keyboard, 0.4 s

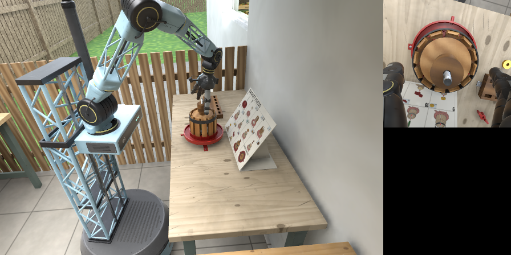R 26 599 1173, -21 98 -1, -22 -3 97, 152, tips 0 -89 178, 30 122 160, 0 86 179, -30 121 160. Base. Camera 829, -3 54 84, 100 6 0

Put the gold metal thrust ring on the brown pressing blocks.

> r9 x4 thumb 0 6 0 middle 0 -8 0
